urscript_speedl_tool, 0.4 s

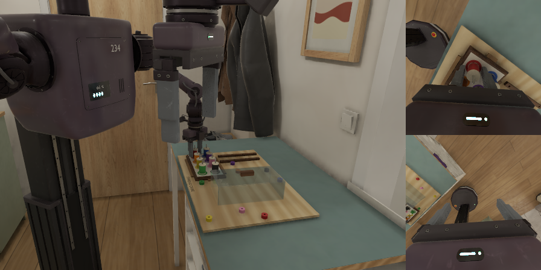R -13 109 368, 0 100 0, -40 0 -92, 110. L -30 513 1189, 0 100 0, 75 0 66, 39. Base. Camera 559, 0 34 94, 100 -1 0

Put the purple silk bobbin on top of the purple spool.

speedl(in_tool([0.000, 0.000, 0.000, 0.00, 0.00, 0.00]), a=5) # right
rq_move(0) # right
speedl(in_tool([0.000, 0.001, -0.122, 0.00, 0.00, 0.00]), a=5) # left
rq_move(165) # left
set_base([0.000, 0.000, 0.000])
